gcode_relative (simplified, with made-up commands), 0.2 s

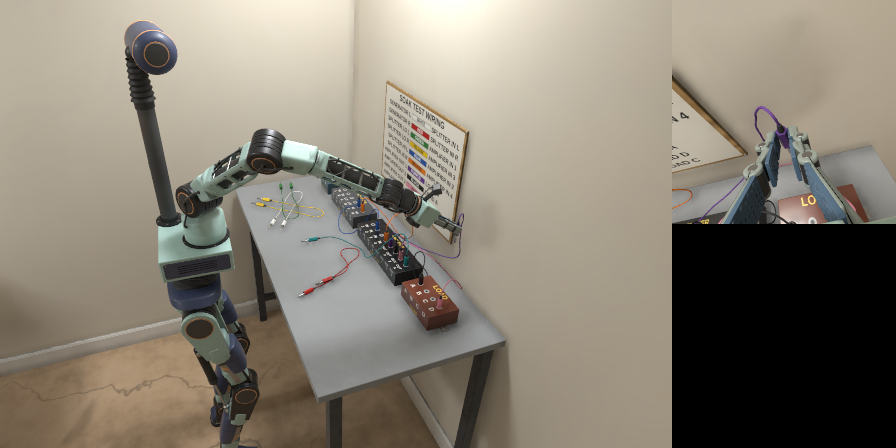R 760 -284 296, 81 4 -58, 5 -100 0, 14. Base. Camera 41 -1360 1098, 25 80 -54, 95 -30 0

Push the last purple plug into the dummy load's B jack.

G91 G1 X-21.4 Y-1.6 Z-49.4 A0.0 B0.0 C0.0 S0.0
